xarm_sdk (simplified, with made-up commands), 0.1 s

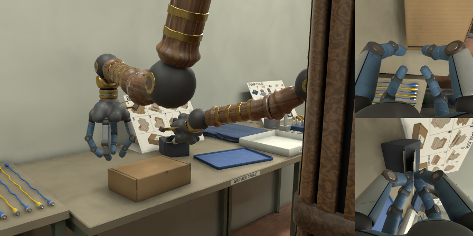R 761 -253 114, 83 -39 -40, -5 -76 65, 0, tips 0 -10 178, 10 0 178, 0 10 178, -10 0 178. L 637 159 137, 0 0 -100, -67 -75 0, 51, tips 0 36 179, 35 0 178, 0 -35 178, -36 0 178. Base. Camera -329 709 442, 74 -65 -17, -66 -75 0
right.set_servo_cartesian([760.8, -252.7, 114.2, 121.5, -40.4, 43.0])
right.set_gripper_position(1)
right.move_thumb(0.0, -9.8, 177.9)
right.move_index(10.3, -0.2, 178.2)
right.move_middle(0.1, 10.0, 178.3)
right.move_ring(-9.8, 0.2, 178.4)
left.set_servo_cartesian([637.2, 159.3, 136.6, 179.8, 0.2, -41.8])
left.set_gripper_position(223)
left.move_thumb(0.0, 35.6, 178.8)
left.move_index(35.2, -0.4, 178.5)
left.move_middle(0.1, -35.1, 178.4)
left.move_ring(-35.5, 0.0, 178.5)
base.move(0.0, 0.0, 0.0)

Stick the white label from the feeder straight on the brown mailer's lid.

right.set_servo_cartesian([738.0, -232.6, 153.7, 123.1, -39.7, 43.2])
right.set_gripper_position(0)
right.move_thumb(0.0, 10.2, 165.0)
right.move_index(-18.7, -0.2, 157.7)
right.move_middle(0.1, -19.5, 157.8)
right.move_ring(19.7, 0.2, 156.9)
left.set_servo_cartesian([636.9, 159.4, 136.9, 179.8, 0.2, -41.8])
left.set_gripper_position(225)
left.move_thumb(0.0, 35.9, 178.9)
left.move_index(35.6, -0.4, 178.6)
left.move_middle(0.1, -35.5, 178.6)
left.move_ring(-35.9, 0.0, 178.6)
base.move(-0.1, 0.1, 0.0)
